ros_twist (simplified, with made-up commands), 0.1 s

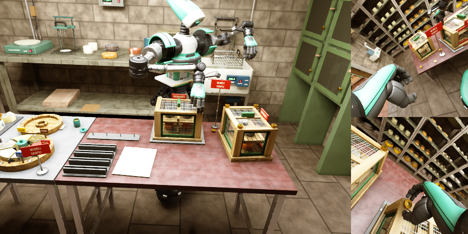R 417 -270 205, 0 0 -100, 67 -74 0, 34, tips 14 22 125, 23 72 125, 6 72 126, -10 40 64, -22 40 57. L 323 307 384, 0 0 -100, -79 61 0, 32, tips 15 -24 124, 21 -70 125, 4 -70 125, -13 -71 122, -28 -73 109. Base. Camera 1138 -1185 766, -62 63 -47, 70 72 3

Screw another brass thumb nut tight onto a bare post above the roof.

right_twist: {linear: {x: 0.000, y: 0.000, z: 0.000}, angular: {x: 0.00, y: 0.00, z: 0.00}}
right_gripper: {position: 0.034}
right_thumb: {thumb_x: 0.000, thumb_y: 0.000, thumb_z: 0.000}
right_index: {index_x: 0.000, index_y: 0.000, index_z: 0.000}
right_middle: {middle_x: 0.000, middle_y: 0.000, middle_z: 0.000}
right_ring: {ring_x: 0.000, ring_y: 0.000, ring_z: 0.000}
right_little: {little_x: -0.003, little_y: -0.011, little_z: 0.013}
left_twist: {linear: {x: 0.000, y: 0.000, z: 0.000}, angular: {x: 0.00, y: 0.00, z: 0.00}}
left_gripper: {position: 0.032}
left_thumb: {thumb_x: 0.000, thumb_y: 0.000, thumb_z: 0.000}
left_index: {index_x: 0.000, index_y: 0.000, index_z: 0.000}
left_middle: {middle_x: 0.000, middle_y: 0.000, middle_z: 0.000}
left_ring: {ring_x: 0.000, ring_y: 0.000, ring_z: 0.000}
left_little: {little_x: 0.000, little_y: 0.000, little_z: 0.000}
cmd_vel: {linear: {x: 0.000, y: 0.000}, angular: {z: 0.00}}
